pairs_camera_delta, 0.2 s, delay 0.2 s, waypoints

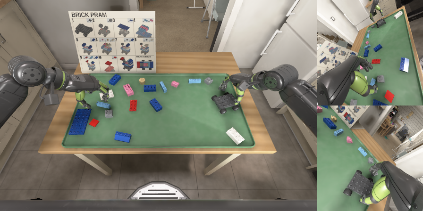R 315 -50 659, -1 57 82, -29 -79 55, 79, tips 15 0 124, 24 94 125, 6 94 125, -10 40 66, -21 39 60. L -234 -15 563, 0 57 82, -82 47 -32, 50, tips 15 -14 124, 24 -79 125, 6 -79 125, -10 -40 66, -21 -39 59. Base. Head 0 55. Camera 595, 0 -57 -82

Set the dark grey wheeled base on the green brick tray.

R: position x=+0 y=+25 z=+32 rotation rx=-0.1 ry=+0.3 rz=+0.4 thumb thumb_x=+0 thumb_y=+0 thumb_z=+0 middle middle_x=+0 middle_y=+1 middle_z=+0 ring ring_x=+0 ring_y=+0 ring_z=+0 little little_x=+0 little_y=+0 little_z=-1 | L: position x=+0 y=+0 z=+0 grip=+1 thumb thumb_x=+0 thumb_y=+1 thumb_z=+0 index index_x=+0 index_y=+0 index_z=+0 middle middle_x=+0 middle_y=+0 middle_z=+0 ring ring_x=+1 ring_y=+0 ring_z=+0 little little_x=+0 little_y=+0 little_z=+0 | base forward=+0 left=+0 turn_left=+0.0 | head pan=+0.1 tilt=-0.1
